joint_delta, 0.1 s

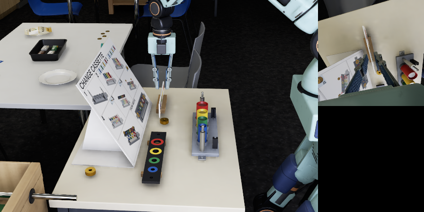R joints 21 47 -15 85 15 49 -132, 519 -290 899, 0 0 -100, -100 -3 0, 24. Torso joints 388. Base. Camera 408 1173 1548, 8 -89 -45, -100 -8 -2

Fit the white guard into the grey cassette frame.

R497498499504499496502500
